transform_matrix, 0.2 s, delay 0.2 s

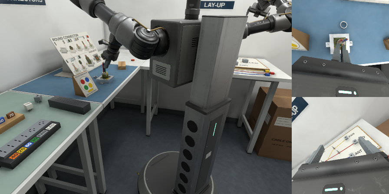R 104 -814 1258, 45 -75 -47, -89 -35 -29, 110. L 514 223 958, 45 19 -87, 39 -92 1, 5. Base. Camera -505 700 1292, 70 -56 -45, -62 -79 1
right matrix: -0.053 -0.889 0.454 0.104 -0.553 -0.353 -0.755 -0.814 0.831 -0.291 -0.473 1.258; gripper: 0.110
left matrix: 0.801 0.392 0.453 0.514 0.344 -0.920 0.188 0.223 0.491 0.005 -0.871 0.958; gripper: 0.005
base: 0.000 0.000 0.000

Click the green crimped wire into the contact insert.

right matrix: -0.052 -0.890 0.453 0.106 -0.553 -0.353 -0.755 -0.813 0.832 -0.290 -0.473 1.259
left matrix: 0.805 0.391 0.446 0.513 0.345 -0.920 0.185 0.224 0.483 0.005 -0.876 0.962; gripper: 0.020
